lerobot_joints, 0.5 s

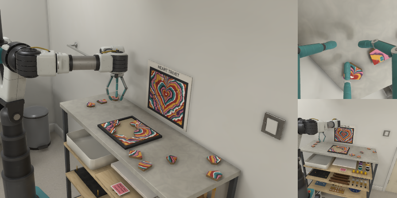R joints 89 28 -96 93 88 -84 -42, 620 -83 45, -1 0 -100, -29 96 0, 52, tips 0 -32 199, 28 16 199, -28 16 199. Torso joints 390. Base. Camera -549 -1445 792, 68 63 -38, 70 -72 6
{"j1.pos": 88.8, "j2.pos": 28.3, "j3.pos": -95.8, "j4.pos": 92.7, "j5.pos": 88.0, "j6.pos": -83.6, "j7.pos": -42.3, "grip.pos": 30, "thumb_x.pos": 0.0, "thumb_y.pos": -32.5, "thumb_z.pos": 199.0, "index_x.pos": 28.3, "index_y.pos": 16.3, "index_z.pos": 199.4, "middle_x.pos": -28.0, "middle_y.pos": 16.0, "middle_z.pos": 199.0, "t1.pos": 390.2, "forward.pos": 0.0, "left.pos": 0.0, "turn_left.pos": 0.0}

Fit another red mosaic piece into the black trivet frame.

{"j1.pos": 88.4, "j2.pos": 15.9, "j3.pos": -95.0, "j4.pos": 76.7, "j5.pos": 88.6, "j6.pos": -83.8, "j7.pos": -58.8, "grip.pos": 30, "thumb_x.pos": 0.0, "thumb_y.pos": -32.6, "thumb_z.pos": 199.0, "index_x.pos": 28.2, "index_y.pos": 16.3, "index_z.pos": 199.4, "middle_x.pos": -28.3, "middle_y.pos": 16.2, "middle_z.pos": 199.0, "t1.pos": 390.1, "forward.pos": 0.1, "left.pos": -0.1, "turn_left.pos": 0.0}
